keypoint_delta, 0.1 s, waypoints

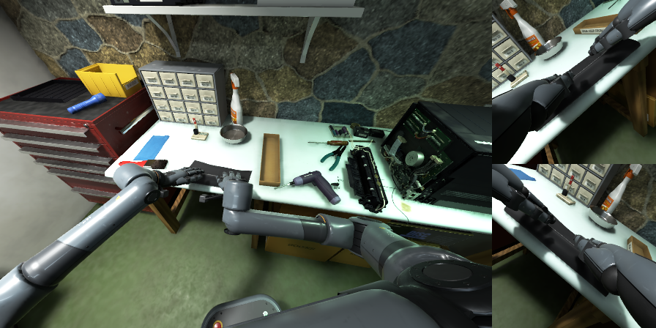R -72 539 351, -17 99 4, -3 -4 100, 28, tips 58 103 74, 33 142 97, 6 153 102, -22 144 97. L -232 542 375, 15 99 -3, -39 3 -92, 28, tips 57 -103 74, 33 -143 96, 6 -153 102, -22 -144 97. Base. Head -11 46. Camera 1355, 0 72 70, 100 0 0

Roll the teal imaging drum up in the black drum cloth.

R497524480497503543500482549t501500500i500499501m500500500r500500501 L497523479520505541519483548t501500500i500500500m500500500r500500500 B500500500 E502500
